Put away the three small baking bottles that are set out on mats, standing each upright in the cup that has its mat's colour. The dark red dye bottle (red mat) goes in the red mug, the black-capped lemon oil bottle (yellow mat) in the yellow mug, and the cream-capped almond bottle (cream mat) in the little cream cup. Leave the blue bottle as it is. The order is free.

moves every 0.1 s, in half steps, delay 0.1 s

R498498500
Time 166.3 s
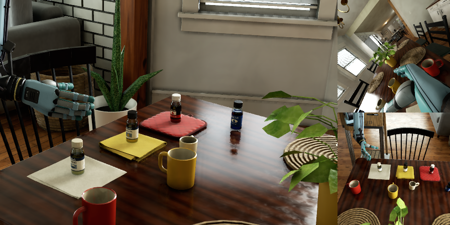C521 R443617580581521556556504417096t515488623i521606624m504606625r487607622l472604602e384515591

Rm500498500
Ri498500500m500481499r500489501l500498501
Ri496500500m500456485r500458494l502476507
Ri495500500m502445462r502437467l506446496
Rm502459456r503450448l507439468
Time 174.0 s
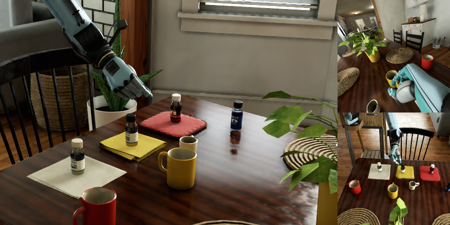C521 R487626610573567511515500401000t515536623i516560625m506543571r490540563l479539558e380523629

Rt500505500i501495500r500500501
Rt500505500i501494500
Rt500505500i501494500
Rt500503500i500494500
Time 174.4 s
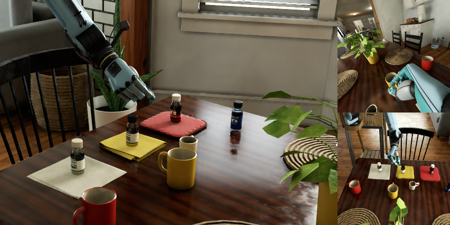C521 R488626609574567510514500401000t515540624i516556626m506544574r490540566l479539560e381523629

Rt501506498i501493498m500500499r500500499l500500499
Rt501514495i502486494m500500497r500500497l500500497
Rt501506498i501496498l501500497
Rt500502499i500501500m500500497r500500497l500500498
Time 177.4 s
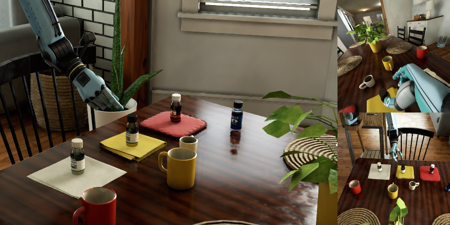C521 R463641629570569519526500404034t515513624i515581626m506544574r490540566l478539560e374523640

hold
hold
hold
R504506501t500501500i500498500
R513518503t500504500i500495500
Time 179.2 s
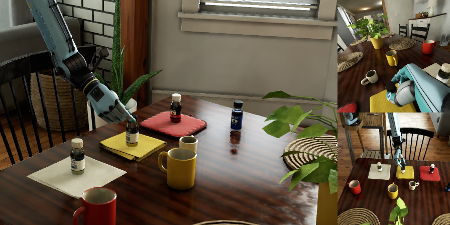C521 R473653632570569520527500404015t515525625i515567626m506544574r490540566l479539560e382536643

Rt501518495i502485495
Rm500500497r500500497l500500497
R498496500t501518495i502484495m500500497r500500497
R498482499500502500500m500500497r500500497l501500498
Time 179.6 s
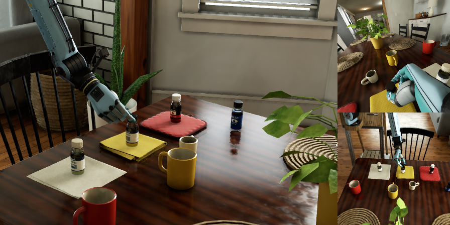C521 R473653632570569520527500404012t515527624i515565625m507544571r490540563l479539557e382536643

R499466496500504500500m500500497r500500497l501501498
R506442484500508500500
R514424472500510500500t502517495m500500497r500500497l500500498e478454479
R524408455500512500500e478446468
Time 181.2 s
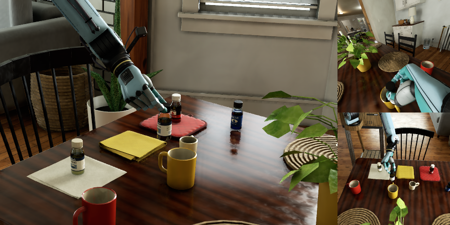C521 R498627587572569500500500400013t516527624i515565625m507545563r490543556l478542551e389528618

R503496489
hold
hold
hold
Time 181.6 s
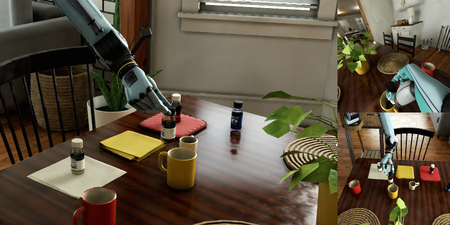C521 R499627584572569499498500400013t516527624i515565625m507545563r490543556l478542551e390529616

hold
hold
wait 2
R513500501
R531506499
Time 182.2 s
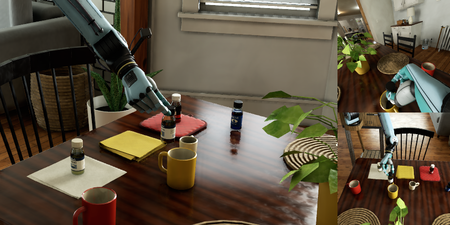C521 R499627584572569499498500400013t516527624i515565625m507545563r490543556l478542551e390529616

R549524496
R552540495
R536564495
R518576498
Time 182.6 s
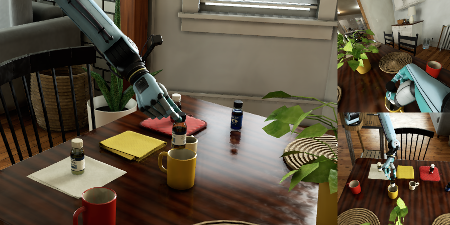C521 R508632583572569499498500400013t516527624i515565625m507545563r490543556l478542551e395536614

R502586500t501517495e527566518
R498584500e524566523
R496574501
R498558499
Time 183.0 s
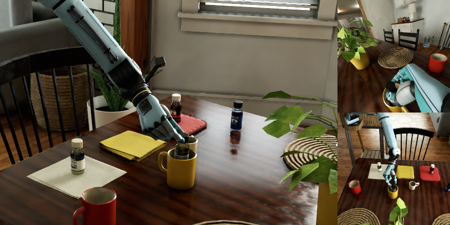C521 R509648583572569499498500400013t515527624i515565625m507545563r490543556l478542551e401548616

R498542500
R498530500
R496516501
hold
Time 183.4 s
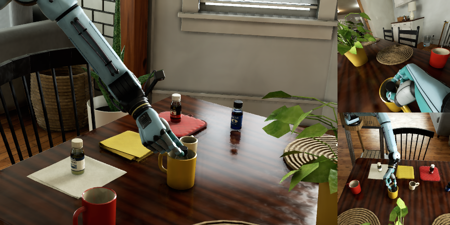C521 R509656583572569499498500400013t515527624i515565625m507545563r490543556l478542551e403555617

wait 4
R498496499
hold
hold
R500498498t500509498i501492498
Rt501500500i500499500
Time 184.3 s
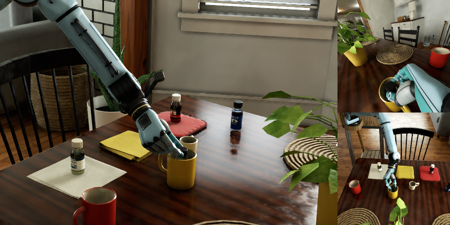C521 R509656583572569499498500400013t515527624i515565625m507545563r490543556l478542551e403555618

Rt500499500i500501500
R496496501
Rt500499500i500501500
R498492500i500501500
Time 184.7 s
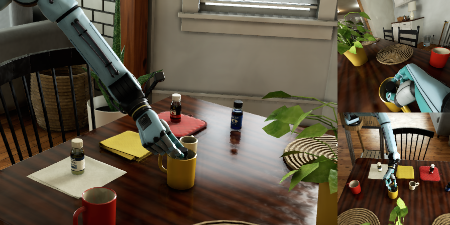C521 R509656583572569499498500400016t515525624i515567625m507545563r490543556l478542551e403556617

R498480500t500496500i500505500m500500501
R496462501t500496500m500499505r500499502l500499501
R486440501m500498507r500498506l501498505
R472424503m500499507r500498505l500498504
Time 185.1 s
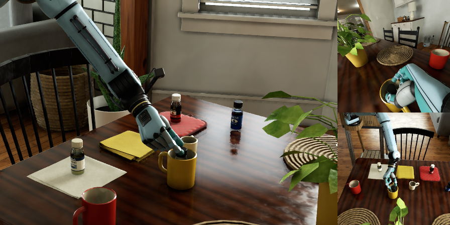C521 R509652583572569499498500400021t515522624i515572625m507544566r490542557l478541551e403553617

R444422506m499500506r500498504l501498504
R416434508t500499500i500502500m499501504r500498503l500499505e446412530
R391462510t500495500i500505500m500500502r500499503e444424542
R380486513t500493500i500507500m500500502e445438546
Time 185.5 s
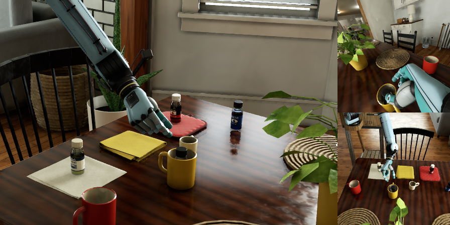C521 R498640584572569499499500400023t515520624i515574625m506543573r490539563l478539558e396539619

R373502512r500500502
R373508512r500500502
R374508514l501500500
R374508514499500502500t500499500r500501501
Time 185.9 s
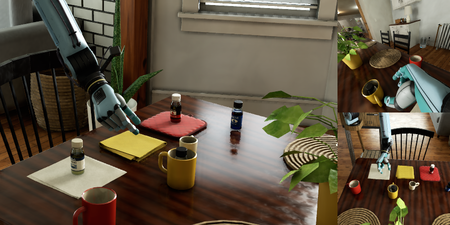C521 R476640586572569499499500400032t515514624i515580625m506543574r490539565l478539559e387529626

R373508512
R373510512
R373508512e465474519
R376508514e468478520
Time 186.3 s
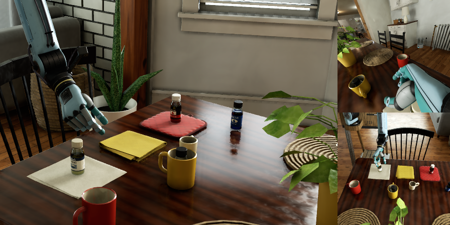C521 R454642588572570499499500400033t515514624i515580625m506543574r490540566l479539559e380522629

R382508513e470482522
R390508513500502502500e476486518
R412506509e481490515
R438502507e488494511
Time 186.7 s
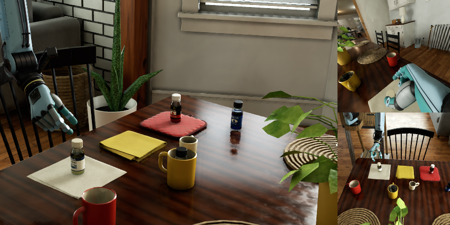C521 R433644591571570499498500400033t515513624i515580625m506543574r490540566l479539559e374519633

R466502502
R484500502
hold
hold
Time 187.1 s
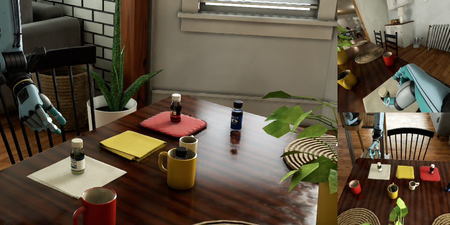C521 R427644591571570498498500400033t515513624i515580625m506543574r490540566l479539559e373518634

hold
hold
hold
R500500500
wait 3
R506506501t500502500i500498500
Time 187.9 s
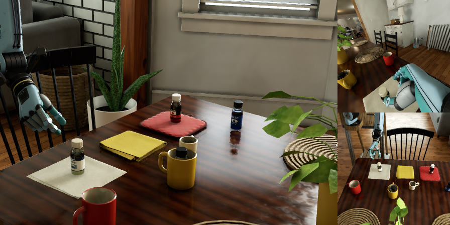C521 R427645591571570498498500400033t515513624i515580625m506543574r490540566l479539559e373518635

R515518501t500501500i500499500
R527534500t500506500i500495500m500500499
R535542500t500501500i500499500m500501500
R537542499
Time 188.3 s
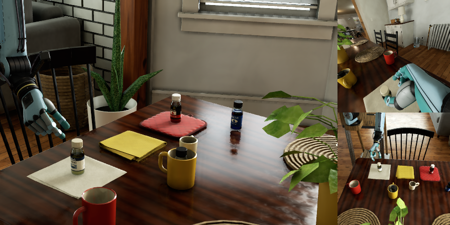C521 R430649591571570498498500400028t515517624i515577625m506543574r490540566l479539559e376522635

R533536500t500506499i500494499m500500499r500500499l500500499
R527526500t500501500i500498500m500499500r499500500l500501500
R521520501t500503500i500496500l500500501
R512512499t500503500i500496500m500500501r500500501l500500501
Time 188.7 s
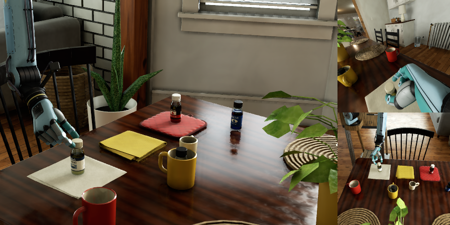C521 R436655591571570498498500400025t515519624i515574625m506543574r490540566l479539559e381529636

Rt500504500
Rt500504500i500496500
Rt500503500i500496500
Rt500503500
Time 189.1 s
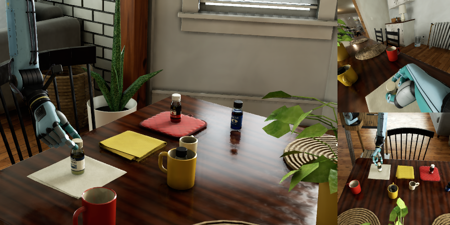C521 R438656591571570498498500400018t515523624i515570625m506543574r490540566l479539560e383531636

Rt500503500i500496500
Rt500504500i500496500
Rt500499500i500498500
Rt500505499i501495499m500500499r500500499l500500499
R498496500t501512497i502489497m500500497r500500497l501500497
R498484500500498500500t501518495i502484495
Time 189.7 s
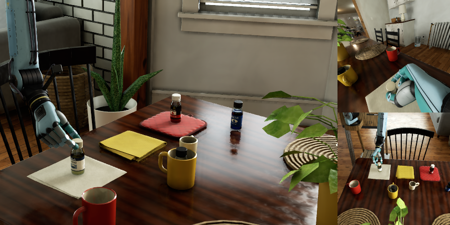C521 R438656591571570498498500400015t515525624i515567625m506543574r490540566l479539560e383531636

R502468501500496500500t501516496m500500497r500500497l501501497
R521448509t502516496i502484495m500500497r500500497l501500497
R542434519500494500500m500500497r500500497l500500498e463452493
R565426529500492498500m500500497r500500497l500500498
